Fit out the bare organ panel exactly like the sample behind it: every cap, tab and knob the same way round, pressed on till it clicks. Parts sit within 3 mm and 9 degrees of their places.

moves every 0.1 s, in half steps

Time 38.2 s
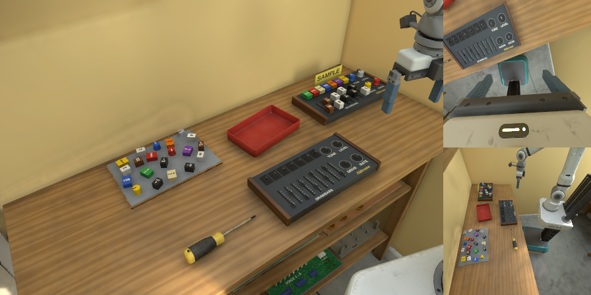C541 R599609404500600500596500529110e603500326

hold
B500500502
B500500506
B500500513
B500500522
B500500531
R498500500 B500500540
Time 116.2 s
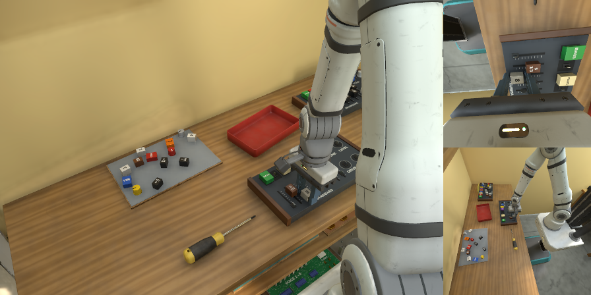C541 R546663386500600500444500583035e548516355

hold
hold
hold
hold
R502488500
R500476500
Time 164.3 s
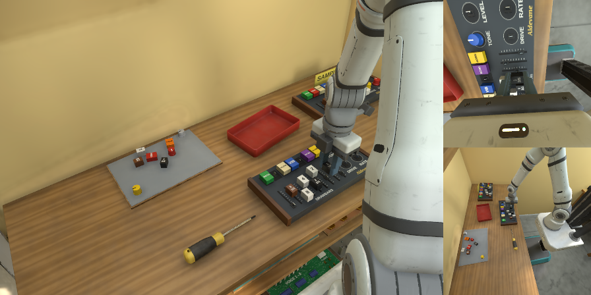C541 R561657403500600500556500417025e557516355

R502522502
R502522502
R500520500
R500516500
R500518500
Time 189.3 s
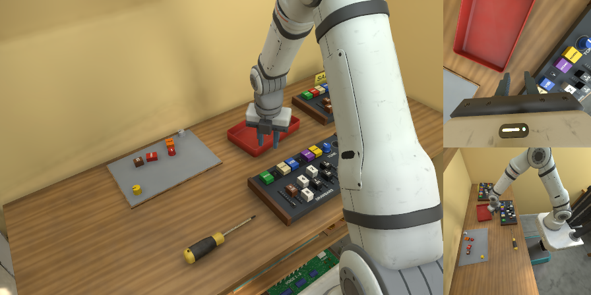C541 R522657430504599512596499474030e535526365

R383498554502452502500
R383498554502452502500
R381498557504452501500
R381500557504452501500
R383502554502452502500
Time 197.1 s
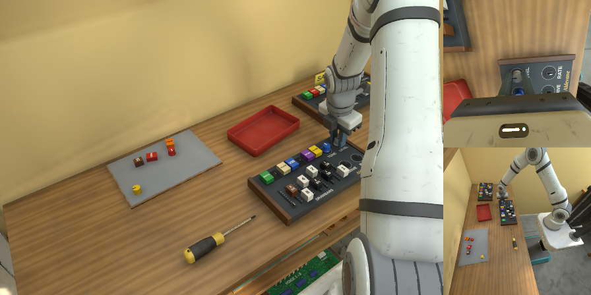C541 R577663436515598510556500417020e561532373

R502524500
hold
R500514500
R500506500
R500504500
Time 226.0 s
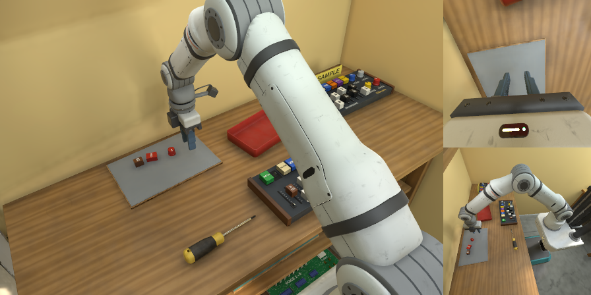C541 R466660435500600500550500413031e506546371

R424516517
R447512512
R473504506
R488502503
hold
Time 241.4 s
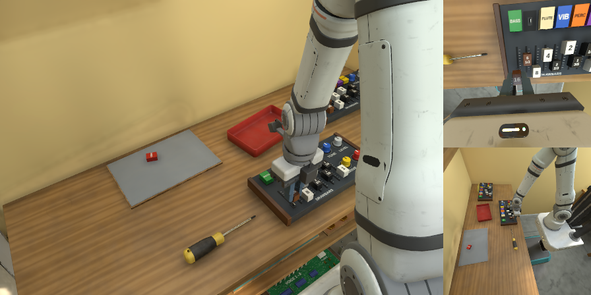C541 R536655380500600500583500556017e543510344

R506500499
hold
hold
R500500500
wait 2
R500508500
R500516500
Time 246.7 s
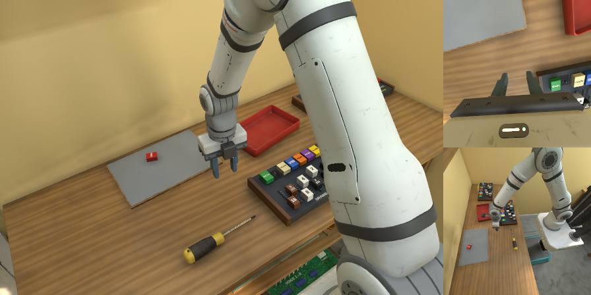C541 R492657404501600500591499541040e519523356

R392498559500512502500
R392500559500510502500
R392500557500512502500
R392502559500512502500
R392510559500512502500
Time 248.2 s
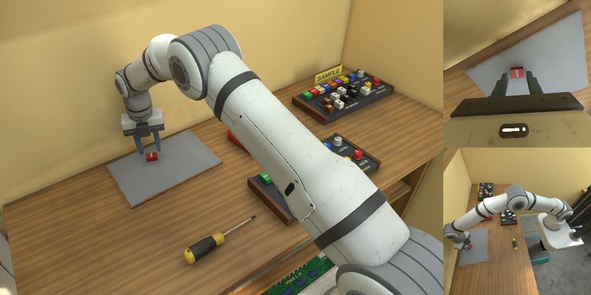C541 R439663433500600500598500522040e492559370

hold
hold
hold
R500508500
R502518498
R502528498
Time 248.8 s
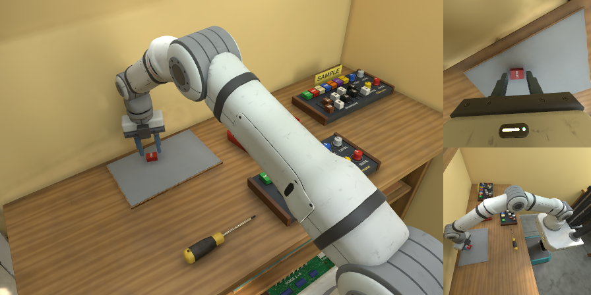C541 R439665433500600500598500522040e492560370

R502528500
R500522500
R500514500
R500506500
R500502500
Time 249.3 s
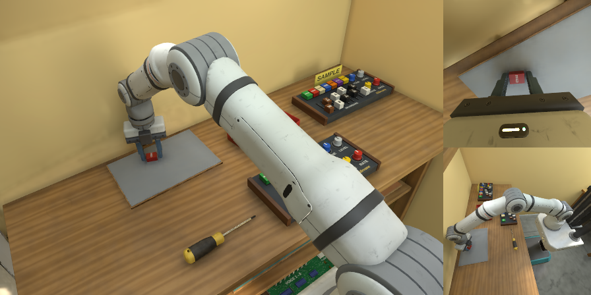C541 R439670433500600500598500522040e492563371

R500500500
R500500500500500500460
hold
hold
hold
hold
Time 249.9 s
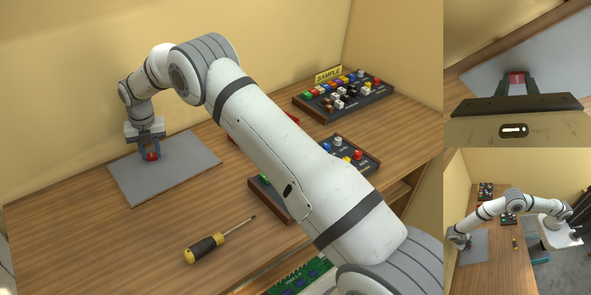C541 R439670433500600500598500522031e491563371

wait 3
R500488498
R502472498
R511448495500494500500
R529434492500482500500
R564442482500462500500
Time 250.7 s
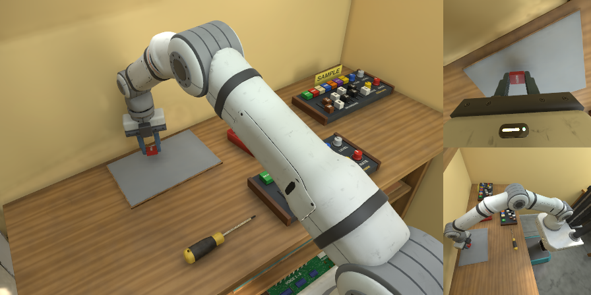C541 R441661432500600500596500527031e494556369

R594462473500442498500
R617484466500428498500
R625494464500422498500
R629500461500420498500
R629500463500420498500
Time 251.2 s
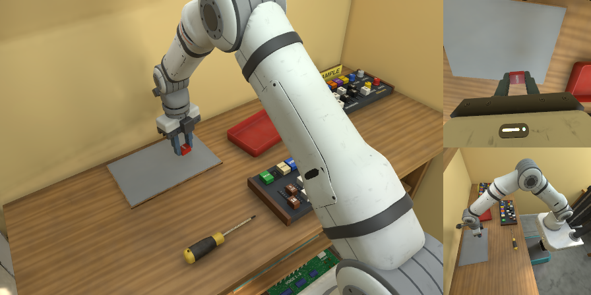C541 R466656425500600500570500572031e509536365

R627500462500420500500
R627500464500420500500
R627500464500420498500
R627500464500420498500
R625500464500420498500
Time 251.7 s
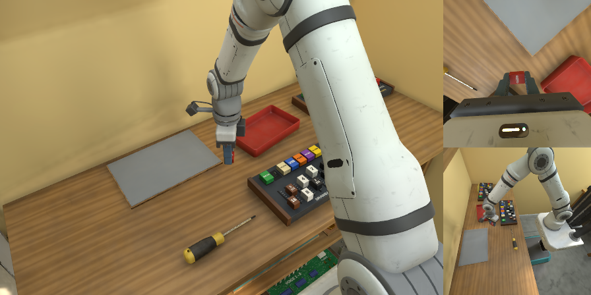C541 R501656415499600500501500600031e525524361

R621500463502422498500
R608500468502432498500
R591500474500442498500
R566500481500458498500
R541500489500474500500
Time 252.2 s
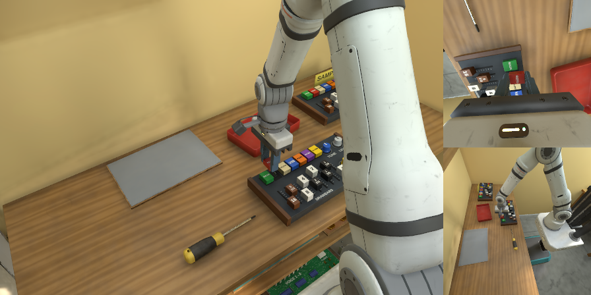C541 R524656408500600500452500588031e538519357

R519500494500488500500
hold
hold
hold
hold
R500508500
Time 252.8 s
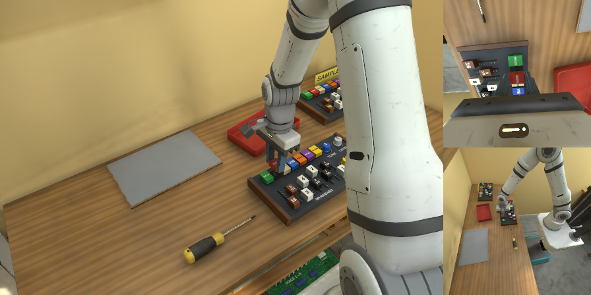C541 R528656407500600500445500583031e539518357

R498516498500498500500
R498522498
R498522498
R500518500
R500516500
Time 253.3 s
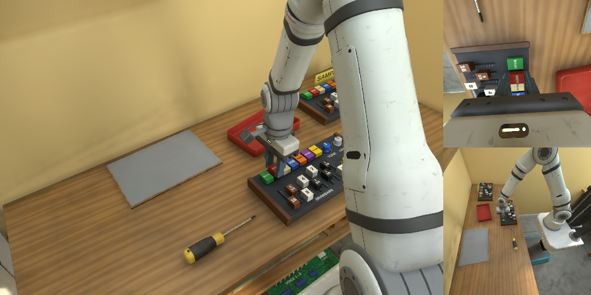C541 R528661407500600500444500583031e538521360

R500518500
R500524500
R500530502
R500530502
R500532502
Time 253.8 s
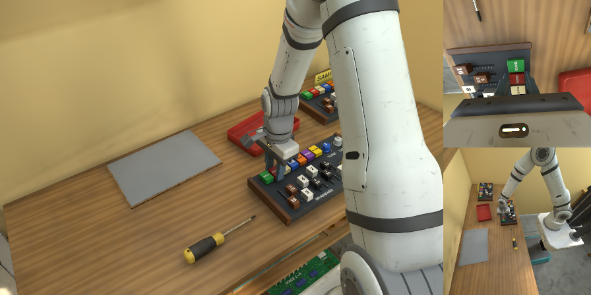C541 R528663406500600500444500583031e538523363

hold
R500520502
R500508502
R500506502
hold
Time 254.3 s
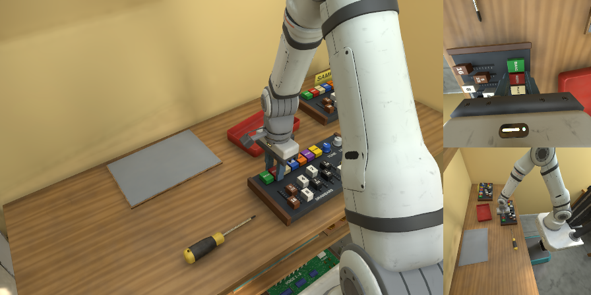C541 R528663406500600500444500583031e538522362

hold
R500506502502500500510
R500506502502500500508
hold
hold
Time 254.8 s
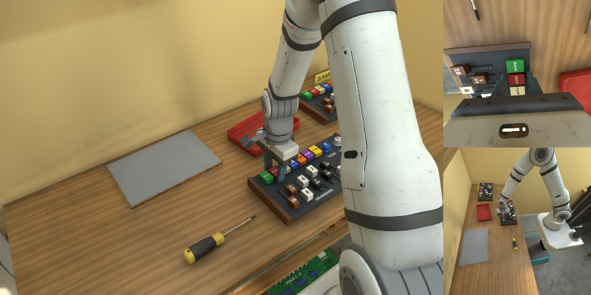C541 R528664407500600500444500583039e538523363

R500498500
hold
hold
hold
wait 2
R500488500
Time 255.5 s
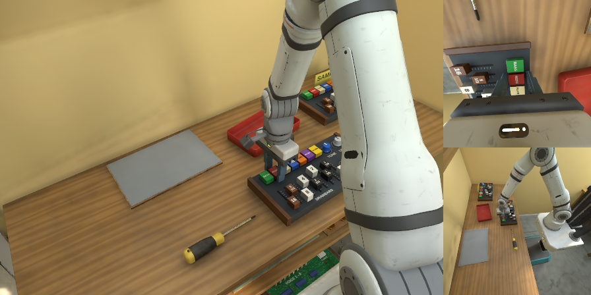C541 R528664407500600500444500583039e538523362

R500470500
R500444498
R502424500500500500540
R511412506500500500540
R528410514498500500540
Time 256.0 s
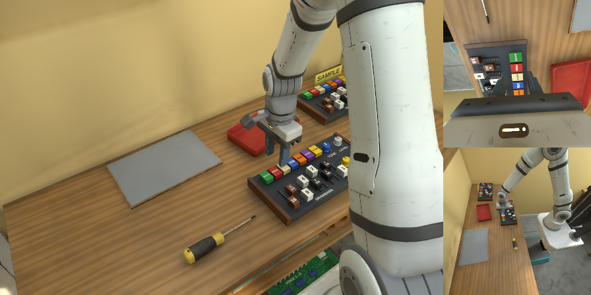C541 R529647407500600501444500583045e540515353

R549410528498500500540
R568412538500500500540
R579412544500500500540
R582418545500500500540
R577438544500500498533
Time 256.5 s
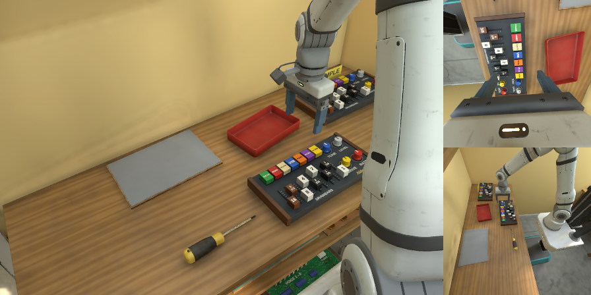C541 R547626417499600500444500583090e549509344

R571458542
R556480533
R542492524500500500500
R525500513
R514500507
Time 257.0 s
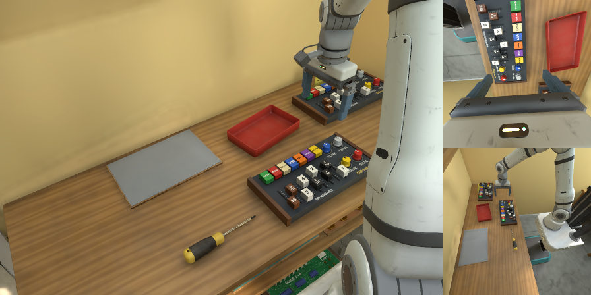C541 R558622424500600500444500583110e554511346

hold
hold
hold
hold
hold
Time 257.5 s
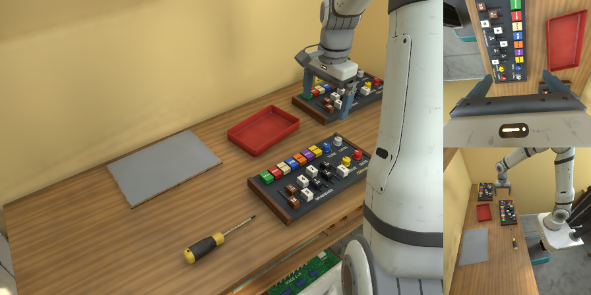C541 R558622424500600500444500583110e554511346

hold
hold
hold
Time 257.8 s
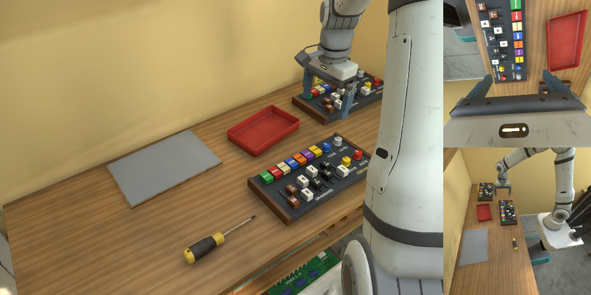C541 R558622424500600500444500583110e554511346

hold
R500500500
hold
hold
hold
R500500500
done
